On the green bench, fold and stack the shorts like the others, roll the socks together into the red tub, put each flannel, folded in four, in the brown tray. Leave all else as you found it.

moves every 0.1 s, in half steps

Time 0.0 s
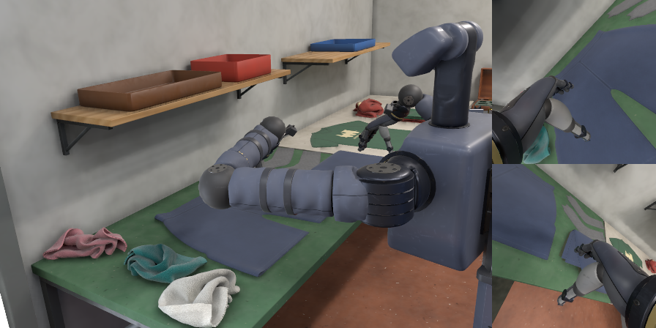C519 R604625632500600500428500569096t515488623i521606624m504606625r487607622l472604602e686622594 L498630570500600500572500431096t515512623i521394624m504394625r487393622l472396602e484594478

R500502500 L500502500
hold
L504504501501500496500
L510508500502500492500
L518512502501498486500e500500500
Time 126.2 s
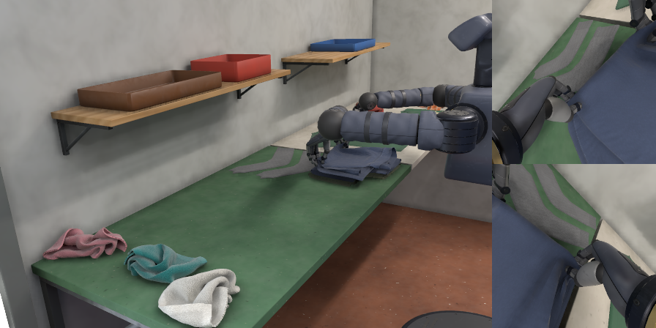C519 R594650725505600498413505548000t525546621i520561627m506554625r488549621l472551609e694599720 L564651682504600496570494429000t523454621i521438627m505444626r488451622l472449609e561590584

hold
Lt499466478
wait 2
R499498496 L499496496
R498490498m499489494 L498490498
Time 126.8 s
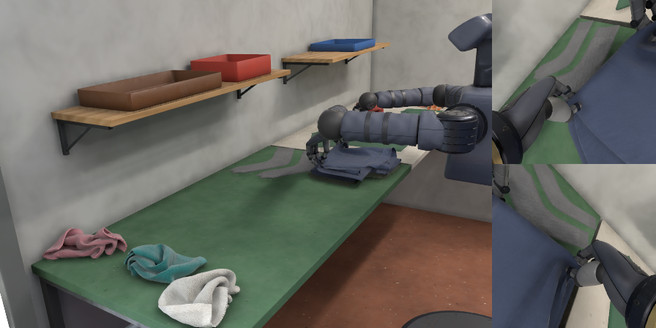C519 R594650725505600498413505549000t525546621i520561627m506554625r488549621l472551609e694599720 L564650682504600496570494429000t523454621i521438627m506444626r488451622l472449609e561590584

R497490497t495524487i499475490m499492496r500502500l500502500 L496490499t497475486i499526489m499511494r500498500l500498500
R496492499t492505498i500488495m499500498r500507500l499507500 L496494499t494495498i500514495m499503497r500493500l500494500
R494496501t490490503i499498498m500505500r500508500l500510500 L494496501t493511503i501503498m499496499r500489500l500491500
R494498501t487490503i495498498r500508500l500506500 L494498501t493511503i503504498m500497499r500491500l500493500
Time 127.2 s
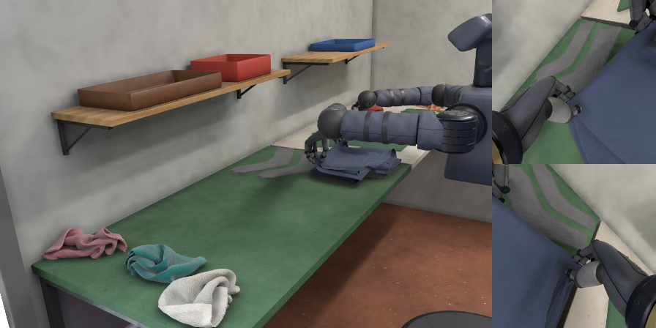C519 R593648726505600498413506549005t521539623i522560626m504558625r488556621l472558609e693598720 L563649683504600496570494429005t519461624i521439626m504441625r488443622l472443609e561589584

R494498499t488486502i498503498m500508500r500509500l500508500 L494498501t492515502i501498498m500493499r500491500l500492500
R496498499t492491500i499503499m500505500 L496500499t494509500i501499499m500496500r500496500
R496498501t494489499i499508499m500506500r500508500l500508500 L496500499t496512499i501493499m500494500r500494500l500492500
R496500501t497492499i500504500r500504500 L496500499t500503499i500496500m500497500
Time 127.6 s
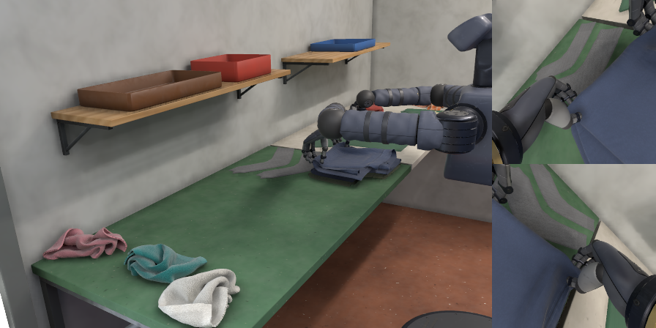C519 R592648727505600498413505549024t511526624i520565625m504565625r488565621l472566609e692598720 L561648684504600496570494429023t512474624i522436625m504435625r488436622l472434609e561590585

R494500499t502496500i500506501m500505500r500506500l501507500 L496498501t502503500i499493501m500495500r500494500l500493500
R494500499t504499500i501504501m500505500r500505500l500506500 L496498501t503501500i499495501m500495500r500494500l500494500
R496498499t504499500i501505500m500506500r500506500l500506500 L496500499t502504500i500494500m500494500r500494500l500494500
R496498499t502498500i500504500r500504500l500505500 L496500499t501503500
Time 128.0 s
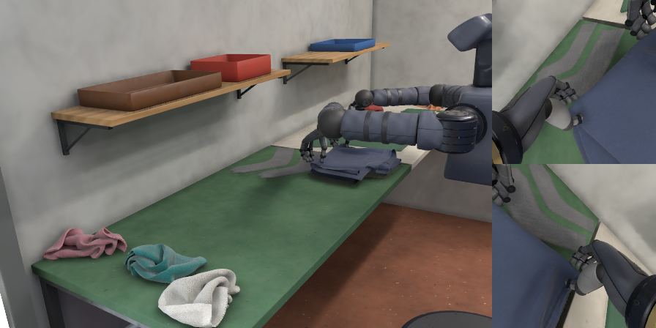C519 R590648728505600498413505549033t514523624i521571625m504571625r488571621l472573609e691598720 L560648685504600496570494429033t515477624i521429625m504429625r488429622l472427609e562590585

R494498499t501496500i500505500m500505500r500505500l500505500 L496500499t500505500i500495500m500495500r500495500l500495500
R494500499t501496500i500504500m500504500r500504500l500504500 L494500501r500496500
R496500499t500495500i500505500m500505500r500505500l500505500 L494500501t500506500i500495500m500495500r500494500l500494500
R496498501 L494498501
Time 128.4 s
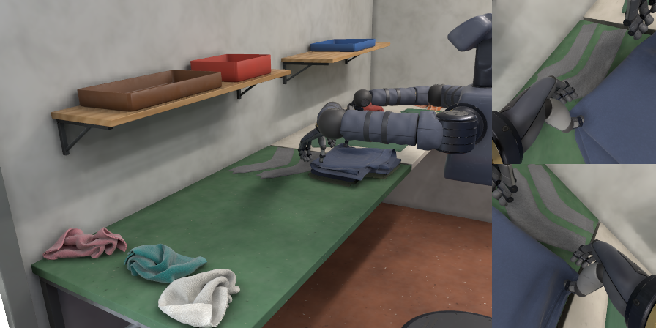C519 R589648728505600498413505549041t515519624i521575625m504575625r488576621l472578609e689598719 L559648686504600496570494429041t515481624i521425625m504425625r487424622l472422609e562590586

R489488504 L491488502
R484478507e489502495 L485478505e518488531
R484462507e480484498 L484462507
R489448504500500500500 L487448503
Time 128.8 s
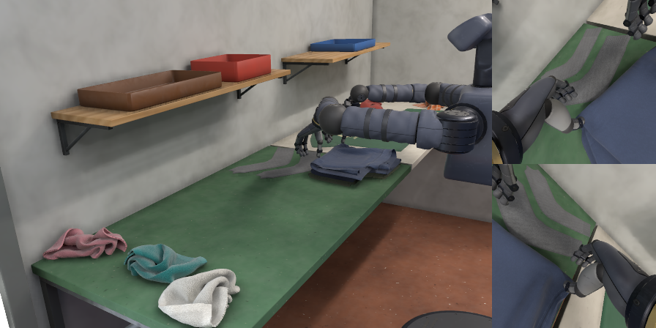C519 R586642731505600498413506549046t515517624i521577625m504577625r488578621l472580609e687596719 L556642688504600496570494429046t515484624i521423625m504423625r487422622l472420609e562587587

R494434501 L496438499
R498436498 L498436498e518468529
R501460494 L503460497
hold
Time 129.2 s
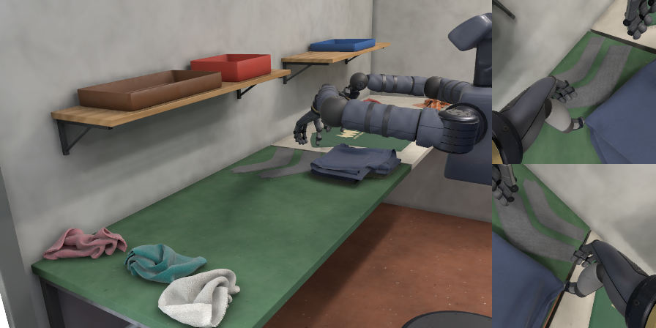C519 R586631731505600498413505549046t515517624i521577625m504577625r488578621l472580609e685590719 L555631688504600496570494429046t515484624i521423625m504423625r487421622l472420609e563581587

R501502496
L499502496
hold
hold
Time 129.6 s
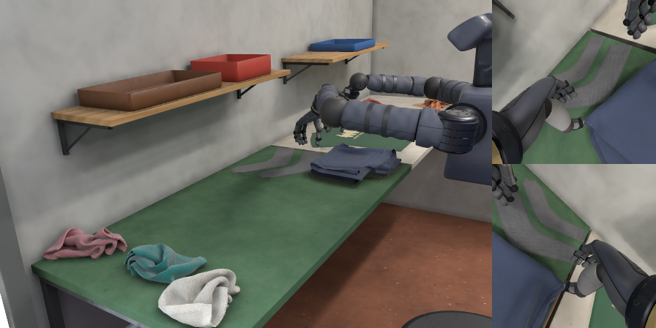C519 R585631731505600498413505549046t515517624i521577625m504577625r488578621l472580609e685590719 L555631688504600496570494429046t515484624i521423625m504423625r487421622l472420609e563581587

R503500497 L503500495
R505500497
hold
hold
hold
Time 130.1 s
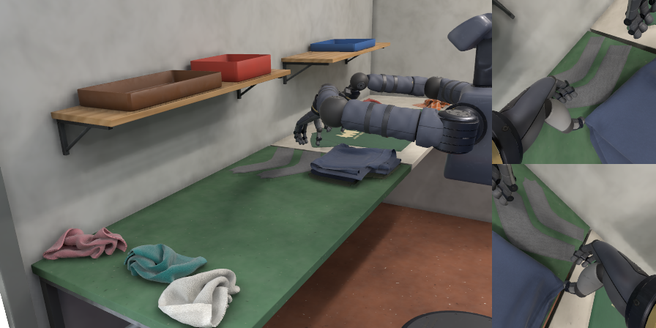C519 R586631731505600498413505549046t515517624i521577625m504577625r488578621l472580609e686590719 L555631688504600496570494429046t515484624i521423625m504423625r487421622l472420609e563581587

R514500493500496500500t500499500m500501500r500501500 L499496469502504500500
R529498488500492500500i500501500l500501500 L497492442502508500500i500499500m500499500
R538496486500490502500 L494488425502510500500
R538494484500488502500t500498500m500501500r500501500 L495488421502510500500
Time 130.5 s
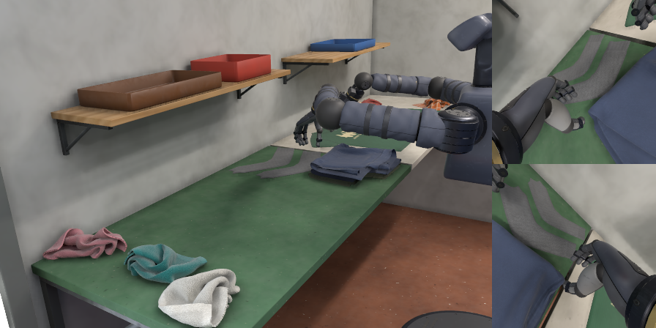C519 R591630730504600498411505545047t515516624i521578625m504578625r488579621l472581609e691591720 L555629679503600497567495426047t515484624i521422625m504422625r487421622l472420609e559581577

R542496487500488500500i500501500 L494488417500512500500
R544496485502488500500i500501500m500501500r500501500l500501500 L493488412500512500500t500501500r500499500l500499500e485496439
R547496484502488502500r500501500 L493488404500514500500e488494434
R549494482500486502500t500499500i500502500m500501500r500501500l500502500 L494486398500514500500i500499500m500499500e492494426
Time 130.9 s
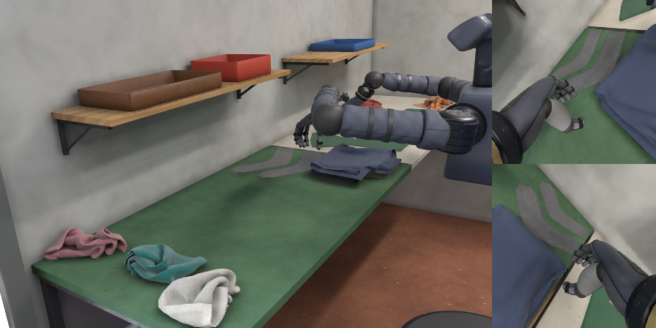C519 R600630728503600499407503536050t515514624i521579625m504579625r488580621l472582610e701591721 L553627661502600497560496420048t515485624i521422625m504422625r487421622l472419609e554580558

R553494481500484500500r500501500 L493484394502514500500
R555496482500484500500t500498500m500502500r500502500 L491484392502516500500
R555496482500484502500m500501500r500501500 L490486389500516500500
R553494483500484502500i500501500m500502500r500501500l500501500 L490484389500516500500t500501500r500499500l500499500
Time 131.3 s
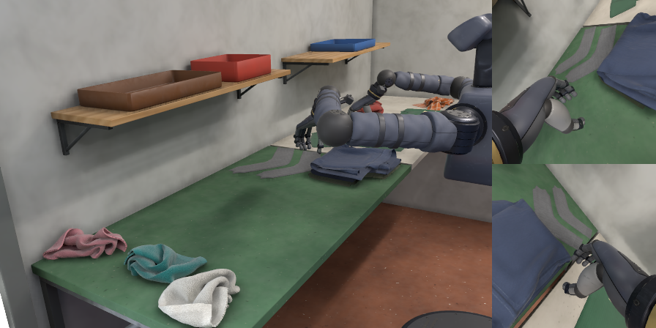C519 R610629725502600499404502527052t514513624i521580625m504581625r487581621l472583610e714592720 L552623641501600498551498414049t515485624i521421625m504421625r487421622l472419609e555581533

R553494483500486500500m500501500r500501500 L491484393500516500500
R551496483500486500500t501499500i500501500l500501500 L492486398502514500500i500499500m500499500
R549496484500486502500i500501500 L493488402500514498500
R544496485500486502500i500501500m500501500r500501500l500501500 L492488408500512498500e527502445
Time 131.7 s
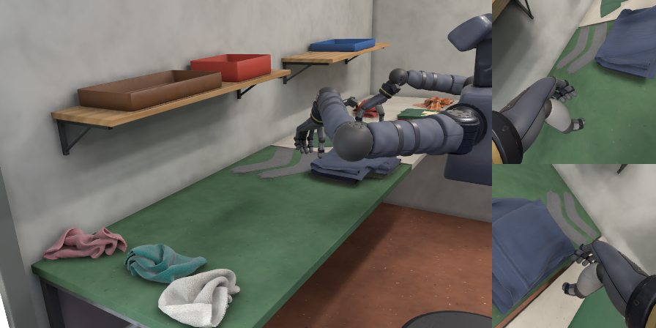C519 R622627722501600500401501515054t515512624i521581625m504582625r487582621l472584609e725592718 L550619617500600499541499409050t515486624i521420625m504420625r487420622l472418609e562584511

R540496486500488500500 L492488416500512500500e525502452
R538496486500490500500t500499500i500501500r500501500 L493490421502512500500t500501500r500499500l501499500e525504463
R536496486500490500500 L494492425500510500500e521506470
R534498487500490500500 L494492433500508500500e517504477
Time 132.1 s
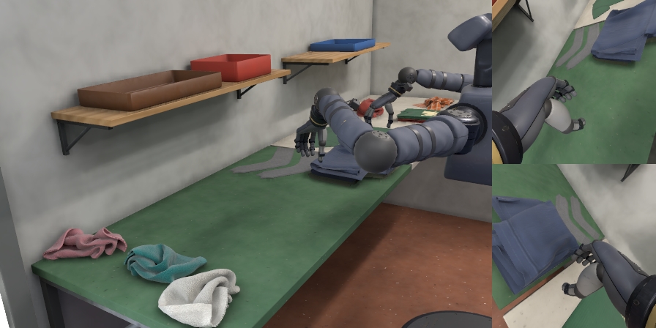C519 R631626720500600500400500506056t515511624i521582625m504582625r487583621l472585609e734591715 L549617600500600500533500406051t515486624i521420625m504420625r487419622l473417609e572587496

R520498492 L497496458500506500500
L498500483
hold
hold
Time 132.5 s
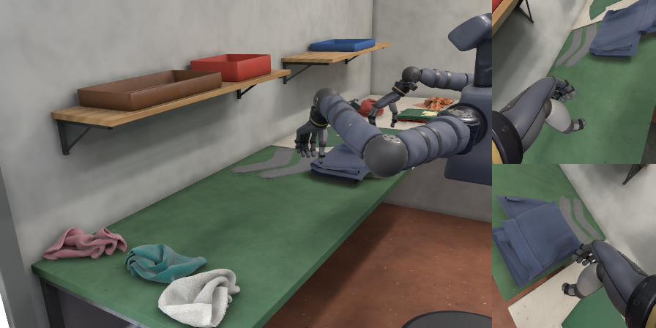C519 R633626719500600500400500504056t515511624i521583625m504582625r487583621l472585609e736591714 L548616595500600500530501405051t515487624i521420625m504420625r487419622l473417609e575587493

hold
hold
hold
L500504498
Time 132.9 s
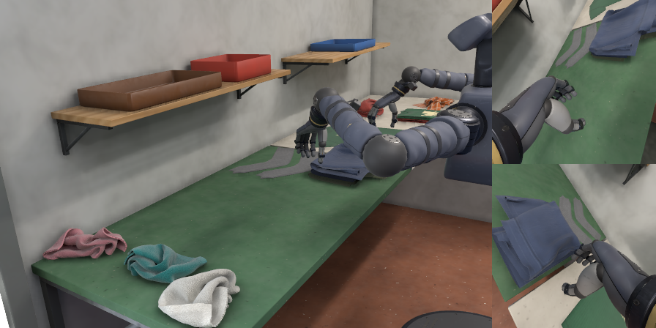C519 R633626719500600500400500504056t515511624i521583625m504582625r487583621l472585609e736591714 L548616595500600500530500405051t515487624i521420625m504420625r487419622l473417609e575587493

hold
hold
hold
B500500502
L499502496 B500500509
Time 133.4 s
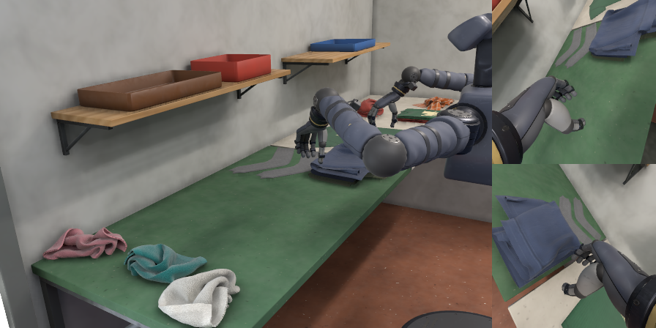C519 R633626719500600500400500504056t515511624i521583625m504582625r487583621l472585609e736591714 L549616596500600500530500405051t515487624i521420625m504420625r487419622l473417609e575587493

B500500519
B500500529
R490500492 L492506490 B500500538
L483512486 B500500546
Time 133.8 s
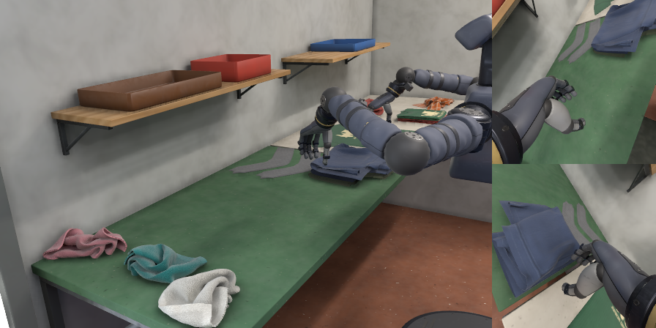C519 R625626716499600500400499496056t515511624i521583625m504582625r487583621l472585609e723591719 L551615586499600500538500407052t515487624i521420625m504420625r487419622l473417609e583588484

B500500554
R485502486 B500500561
R496502491 L497502493 B500500567
B500500572
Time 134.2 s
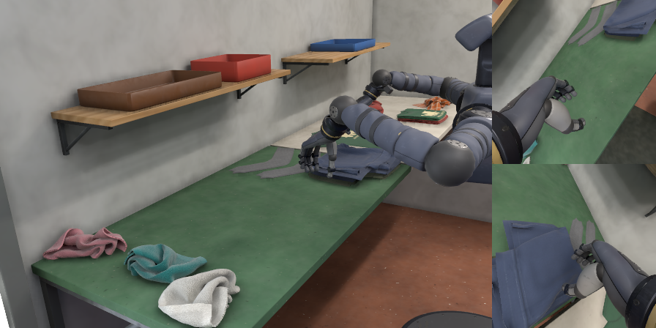C519 R600626702500600500402500479056t515511624i521583625m504582625r487583621l472585609e696591724 L550616560500600500554500416052t515487624i521420625m504420625r487419622l473417609e602588467

R499502496500498500500 B500500577
L497506495500500498500 B500500580
B500500582
B500500583
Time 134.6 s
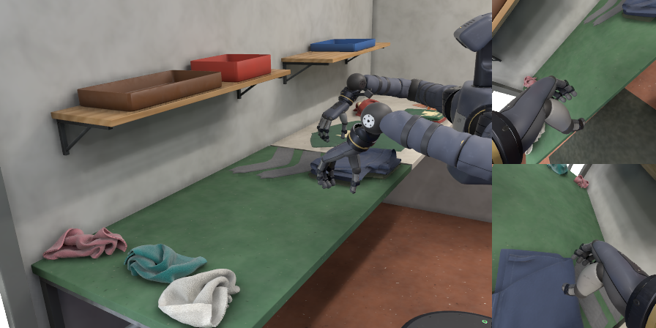C519 R574626679500600500410500456056t515511624i521583625m504582625r487583621l472585609e662591723 L559616529500600500572500431052t515487624i521420625m504420625r487419622l473417609e632588452

B500500582
B500500580
B500500577
L497504497 B500500574
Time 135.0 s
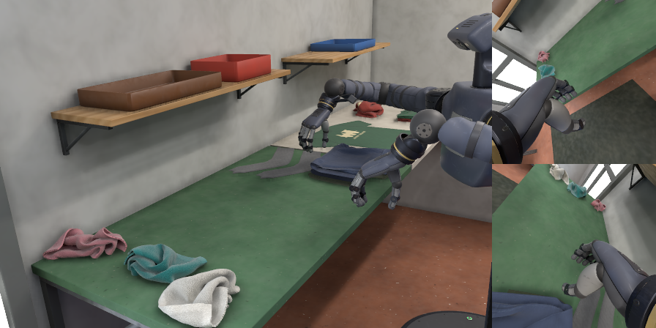C519 R555626650499600500423500436056t515511624i521583625m504582625r487583621l472585609e630591714 L575616501500600500587500450052t515487624i521420625m504420625r487419622l473417609e665588443

B500500569
B500500562
R501502496 B500500555
B500500547
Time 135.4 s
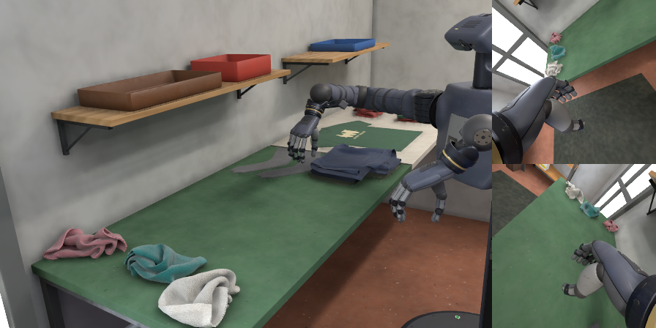C519 R544626625499600500437500422056t515511624i521583625m504582625r487583621l472585609e606591701 L593616482500600500594501467052t515487624i521420625m504420625r487419622l473417609e691588442

B500500539
R501502496 L498504498 B500500529
B500500520
R502502498 L498502500 B500500510
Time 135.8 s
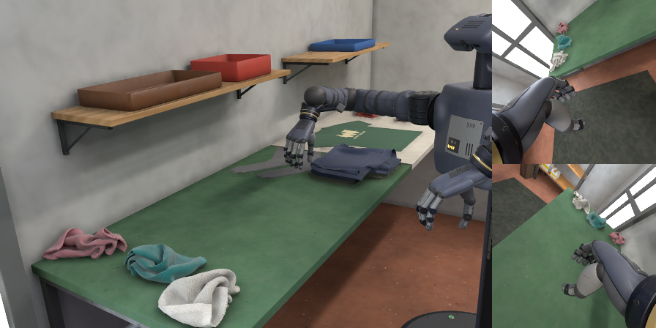C519 R541626612499600500444500417056t515511624i521583625m504582625r487583621l472585609e595591693 L602616474499600500597501476052t515487624i521420625m504420625r487419622l473417609e704588443

L496502499 B503500503
B512500500
R499504494500500498500 B526500499
B539500499
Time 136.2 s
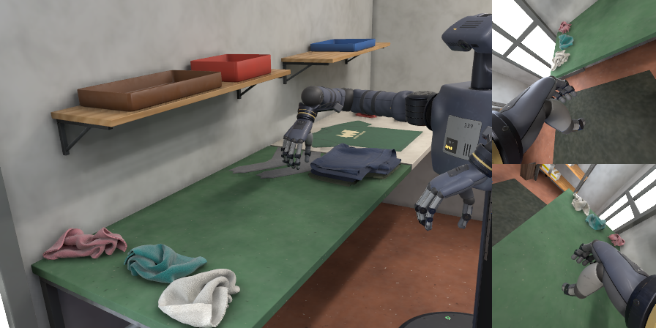C519 R537625610499600499445499417056t515511624i521583625m504582625r487583621l472585609e590591691 L599615473499600500597501477052t515487624i521420625m504420625r487419622l473417609e700588441

L489510493 B549500499
B557500502
B562500500
B565500498
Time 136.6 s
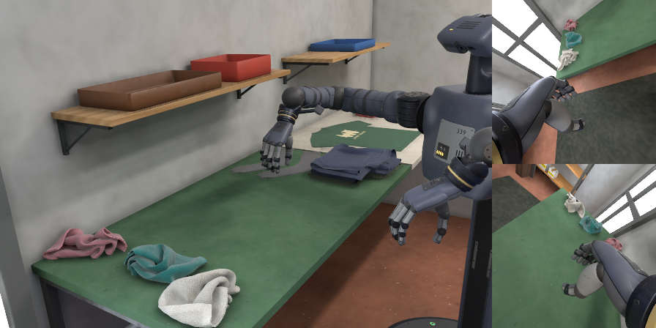C519 R522623598498600501445500416056t515511624i521583625m504582625r487583621l472585609e569592683 L583616461498600502597502477052t515487624i521420625m504420625r487419622l473417609e671586432

B564500498
B560500499
B553500500
B544500500
